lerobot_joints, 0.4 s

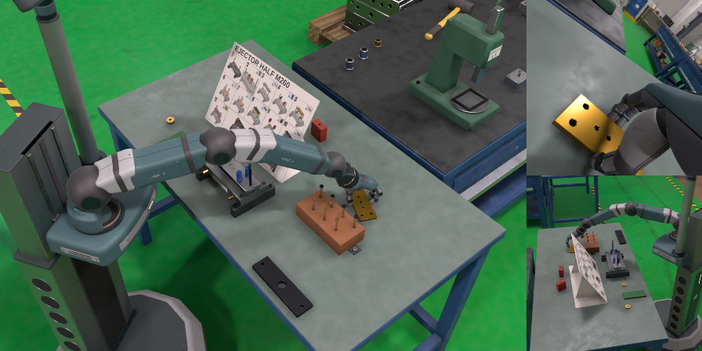R joints -33 73 48 21 1, 700 437 15, 0 2 -100, 84 53 1, 50, tips 15 14 124, 24 78 125, 6 79 125. Torso joints 644. Base. Camera 809 -815 1411, -23 65 -72, 95 32 -1
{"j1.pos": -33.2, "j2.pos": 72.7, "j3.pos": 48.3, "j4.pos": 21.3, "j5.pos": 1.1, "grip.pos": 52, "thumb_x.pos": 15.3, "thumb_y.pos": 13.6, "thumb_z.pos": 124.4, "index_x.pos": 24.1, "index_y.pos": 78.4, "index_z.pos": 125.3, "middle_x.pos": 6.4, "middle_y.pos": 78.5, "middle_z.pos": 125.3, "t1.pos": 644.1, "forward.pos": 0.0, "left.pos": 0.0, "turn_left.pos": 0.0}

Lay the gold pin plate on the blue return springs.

{"j1.pos": -33.4, "j2.pos": 65.2, "j3.pos": 53.0, "j4.pos": 23.7, "j5.pos": 1.2, "grip.pos": 37, "thumb_x.pos": 17.2, "thumb_y.pos": 46.2, "thumb_z.pos": 116.4, "index_x.pos": 22.6, "index_y.pos": 61.5, "index_z.pos": 122.3, "middle_x.pos": 5.7, "middle_y.pos": 62.4, "middle_z.pos": 121.1, "t1.pos": 644.4, "forward.pos": 0.1, "left.pos": 0.0, "turn_left.pos": 0.0}
